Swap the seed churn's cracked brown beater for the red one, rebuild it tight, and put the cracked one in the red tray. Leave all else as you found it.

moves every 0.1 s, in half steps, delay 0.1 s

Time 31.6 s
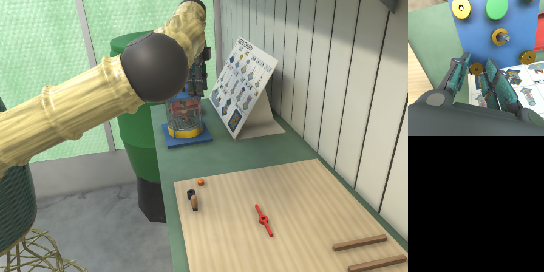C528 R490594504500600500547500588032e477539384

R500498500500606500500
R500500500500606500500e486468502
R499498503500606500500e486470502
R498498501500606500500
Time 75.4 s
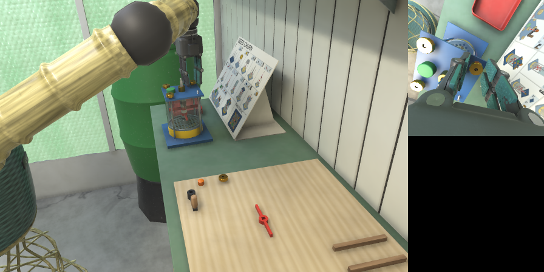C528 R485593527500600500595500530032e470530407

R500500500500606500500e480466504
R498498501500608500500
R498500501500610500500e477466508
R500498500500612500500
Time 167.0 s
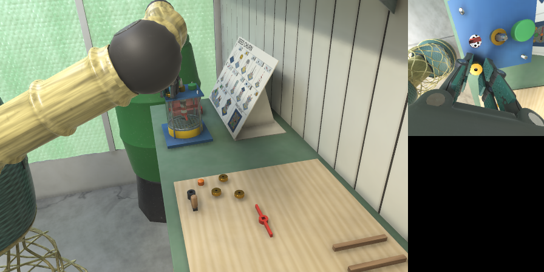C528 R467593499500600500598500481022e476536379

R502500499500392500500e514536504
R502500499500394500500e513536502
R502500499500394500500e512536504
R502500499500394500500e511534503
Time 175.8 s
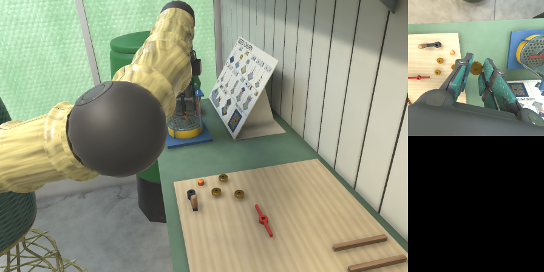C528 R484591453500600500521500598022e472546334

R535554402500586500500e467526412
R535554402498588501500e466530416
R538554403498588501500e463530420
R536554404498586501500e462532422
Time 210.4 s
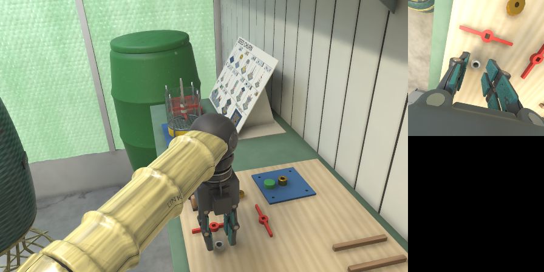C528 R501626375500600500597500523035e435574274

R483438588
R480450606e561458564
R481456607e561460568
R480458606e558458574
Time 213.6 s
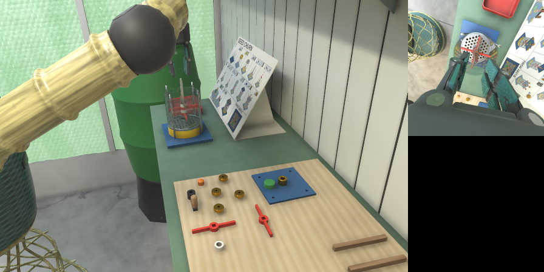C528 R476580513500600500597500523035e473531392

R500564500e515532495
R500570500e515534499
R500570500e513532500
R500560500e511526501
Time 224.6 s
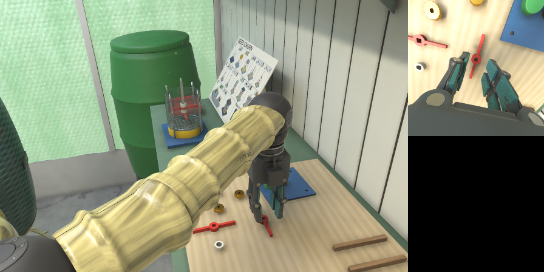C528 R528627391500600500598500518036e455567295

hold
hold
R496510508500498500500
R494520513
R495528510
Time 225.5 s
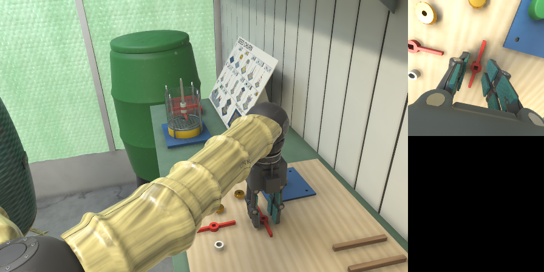C528 R527633394500600500598500519036e456568296

hold
R500500500500500500464
hold
hold
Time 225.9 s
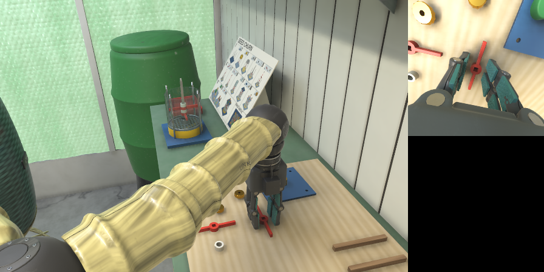C528 R527634394500600500598500519034e456568296

R498498501
hold
hold
hold
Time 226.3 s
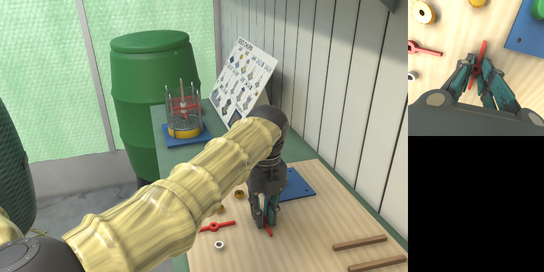C528 R527634394500600500598500519017e456568296

R499480503e499504498
R499456503
R494428513
R487414530500498500500
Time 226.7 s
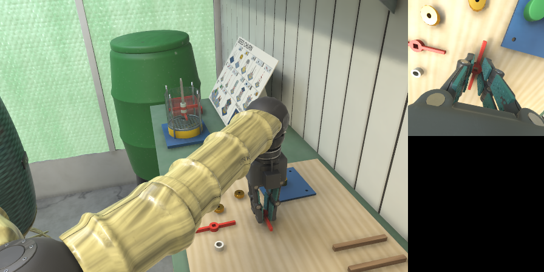C528 R527628394500600500598500519017e456568296

R474420561e517466532
R462436584e525468544
R457448599e531466555
R455450601e530464560
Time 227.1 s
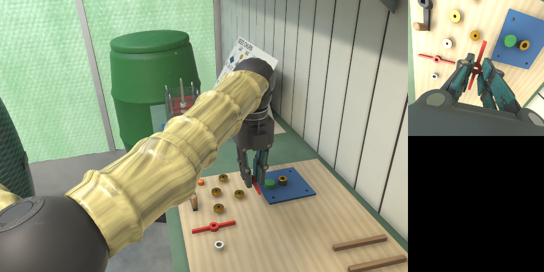C528 R521612408500600500598500520017e459561302

R454450604500498500500e529464562
R456450603e529464568
R455452601e528464571
R455452601e524462574
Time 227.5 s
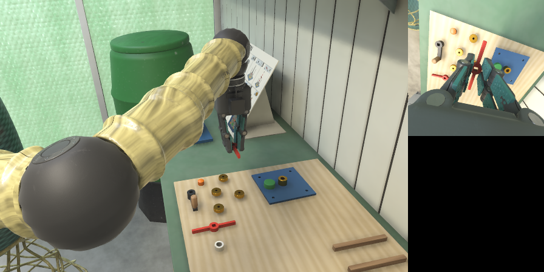C528 R511600432501600499598499521017e467551320

R454452602501498502500e521460577
R454452602e520462580
R456452603e517464583
R456452603e514464586
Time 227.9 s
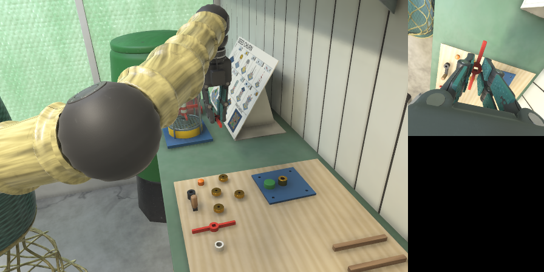C528 R502591451500600499598500521017e471544333

R455452601502498499500e510464587
R454452602e506462589
R452460604e504466594
R453470606e503472598
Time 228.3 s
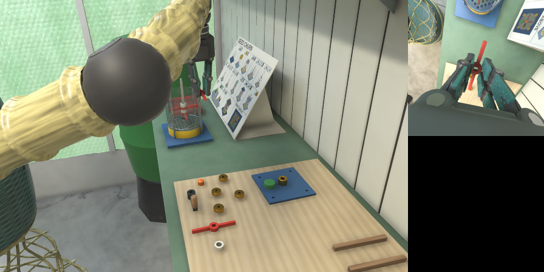C528 R493581474500600500597500522017e474536353

R454482608500498500500e500478601
R452488609e498482602
R452494609e495488601
R455498601e492490595
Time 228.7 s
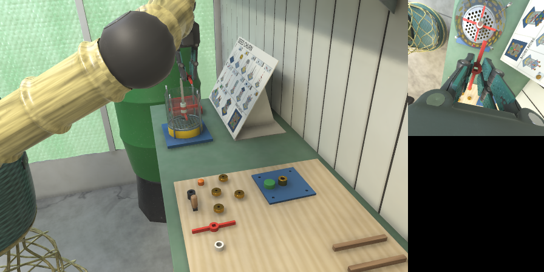C528 R483577497500600499597500523017e474531375

R465508579e493496574
R476514554502498499500e495502550
R488516527
R497516509
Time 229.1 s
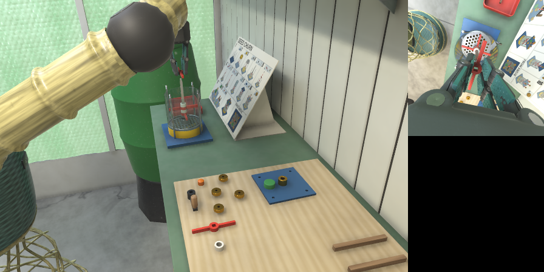C528 R476579512500600499597500524017e472529392

hold
hold
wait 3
R499502498
R501502497
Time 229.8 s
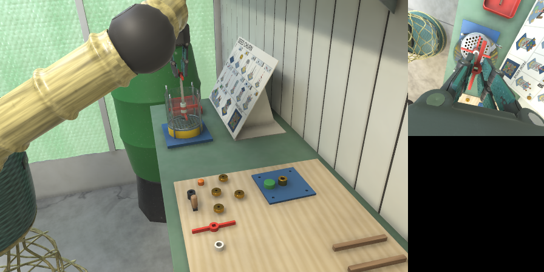C528 R476581513500600500597500524017e473530392

hold
hold
hold
R498502501
R498506501
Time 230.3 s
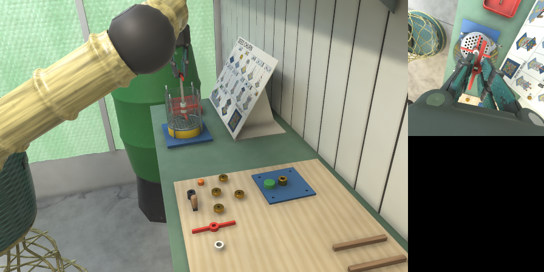C528 R476581513500600500597500524017e473530392

R498508501
R500510500
R500510500
R500510500
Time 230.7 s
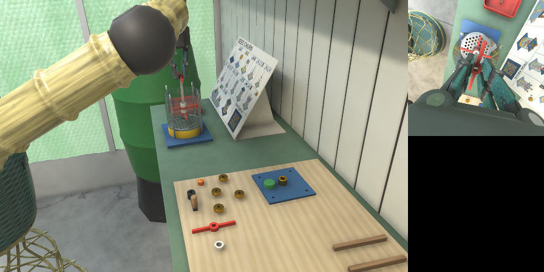C528 R476583513500600500597500524017e473531392

R500508500
R498508501
R498508501
R500510500
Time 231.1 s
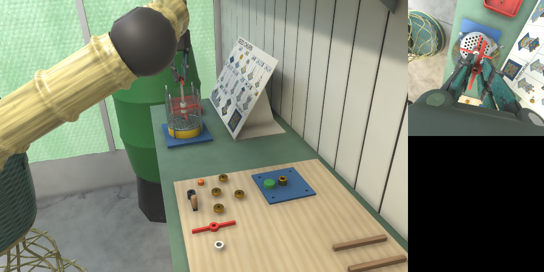C528 R476585513500600500597500524017e473531392

R500508500
hold
hold
hold
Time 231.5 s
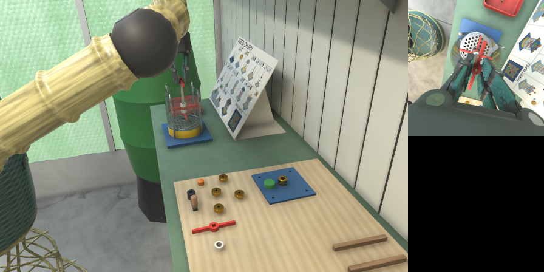C528 R476586513500600500597500524017e473532392

R500518500e508514499
R500538500e513524500
R501558502e513528500
R501566502e511528501
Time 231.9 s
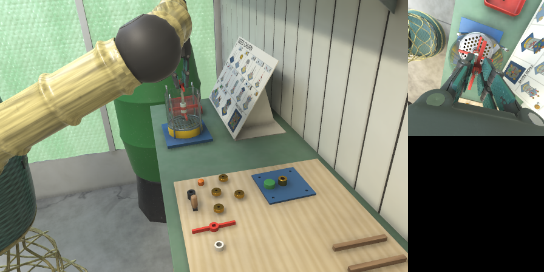C528 R476592513500600500597500524017e475534392

R500562500e510526499
R499550498e510524499
R500532500
R500518500
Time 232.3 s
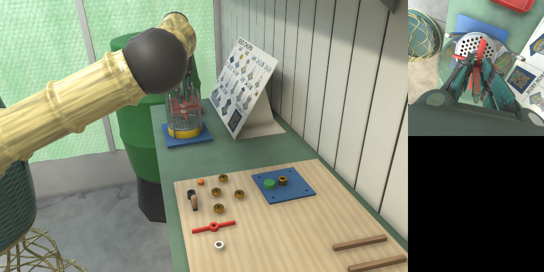C528 R476605513500600500597500524017e477541392

R498508501
hold
hold
R500502500500500500518
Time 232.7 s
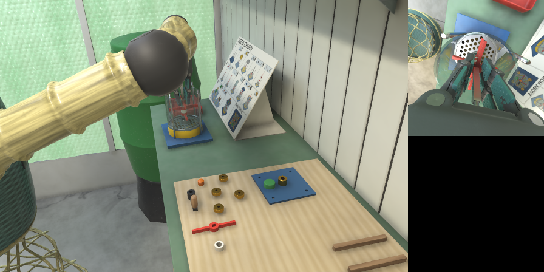C528 R476605513500600500597500524017e477541392

hold
hold
hold
R498496501
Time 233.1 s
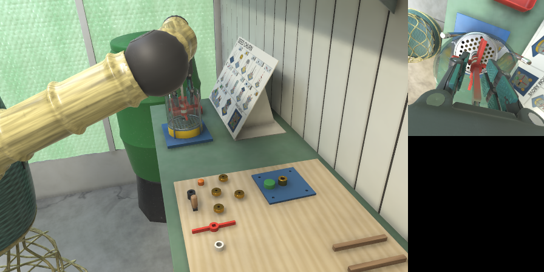C528 R476606513500600500597500524036e477541392

R498480501
R500458500
R500426500e489472497
R500402500e485464499
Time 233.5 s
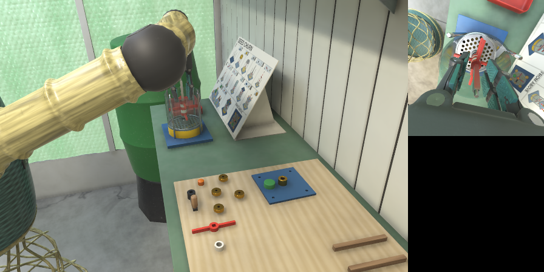C528 R476600513500600500597500524036e476539392

R499404498e483460499
R500418494e484464497
R504448473e492480475
R510476446e499492448
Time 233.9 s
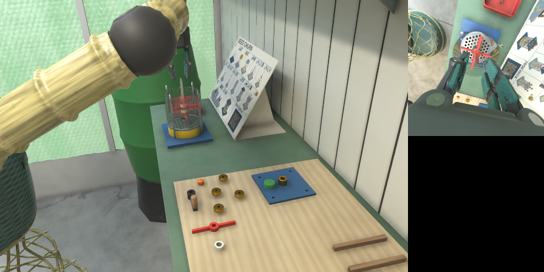C528 R476580510501600500597499524035e473530390

R516494415e507502418
R520500394e506506397
R521506386e503510387
R521512386e500518386
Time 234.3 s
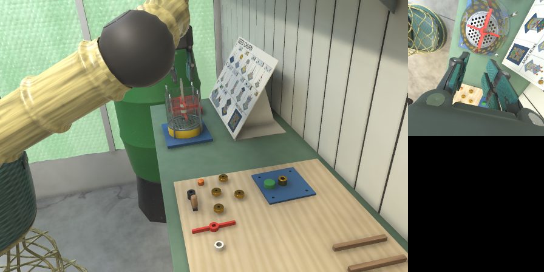C528 R480579493501600501597499524036e474530375

R521520386e497522389
R520528388e494528392
R519534391e491532396
R519538393e485534398
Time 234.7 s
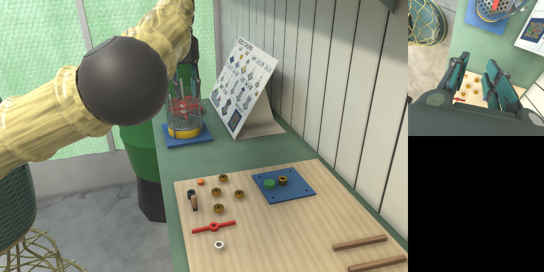C528 R485585465501600501597499524036e472537345

R521540392e481536399
R521542392e477538400
R519540393e474540401
R517540393e468542403
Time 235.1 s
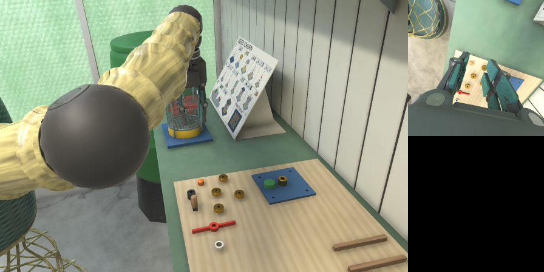C528 R488593445500600501597499524036e469543328

R519540393e463540407
R519540393e459542408
R519538393e457544413
R519538393e450542413
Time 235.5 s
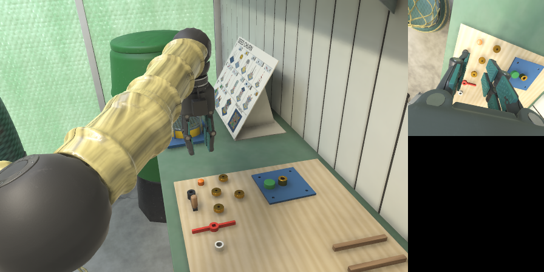C528 R492602421500600501597500524036e461552308

R519540393e448542418
R519540393e445542423
R519540393e445546430
R519540393
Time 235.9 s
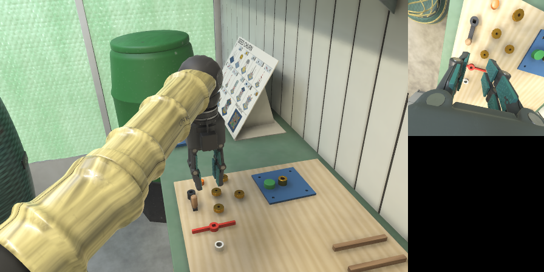C528 R497610398500600501597500524036e449562290

R519542399
R515542411
R510546440
R506546468
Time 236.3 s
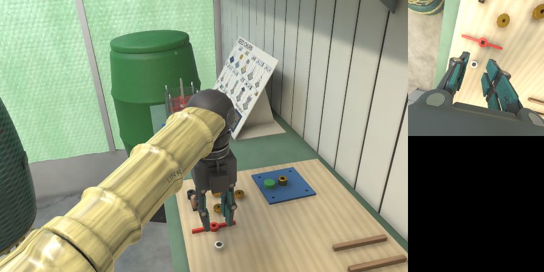C528 R500621376500600501597500524036e435572275

R503534489
R499520498
hold
hold
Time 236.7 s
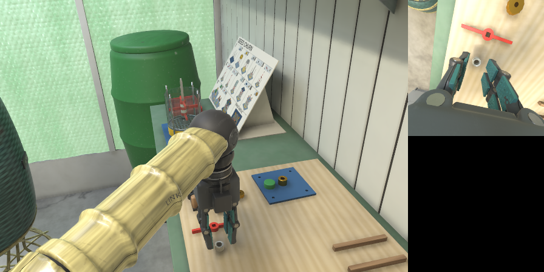C528 R501626374500600500597500524036e434573274

hold
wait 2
R499498504
hold
hold
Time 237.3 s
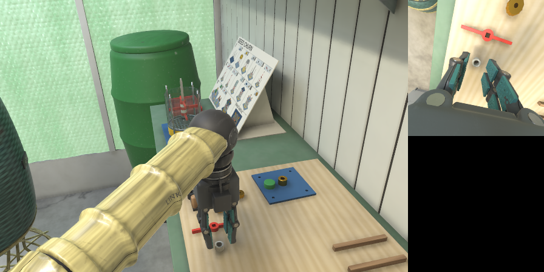C528 R501626374500600500597500524036e434573274

R498500501
hold
R498502501
R501510502
R501522502
R499528503
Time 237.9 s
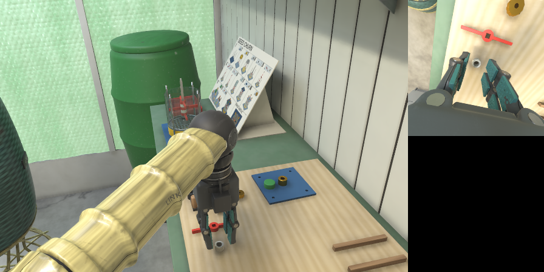C528 R501627375500600500597500524036e434573274

R499528503
R501522502e503510501
R500512500e499510498
R498506501
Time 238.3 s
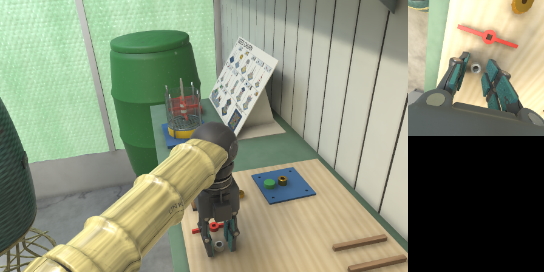C528 R501633375500600500597500524036e434575274

R498500501
hold
R501498502500502500464
hold
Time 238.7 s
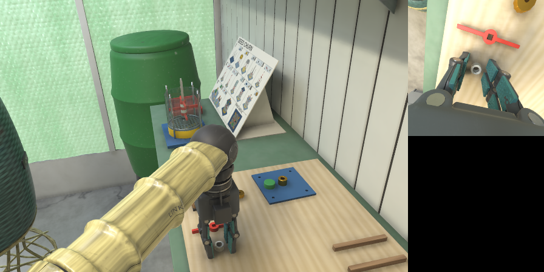C528 R501634375500600500597500524036e434575274

R498500501500500500500
hold
hold
hold
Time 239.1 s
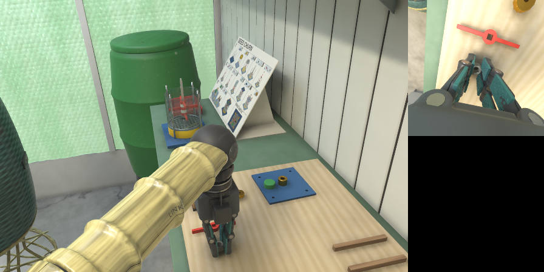C528 R501634375500600500597500523015e434575274

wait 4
R500500500
hold
hold
hold
R501482502
R499458504
R496432514
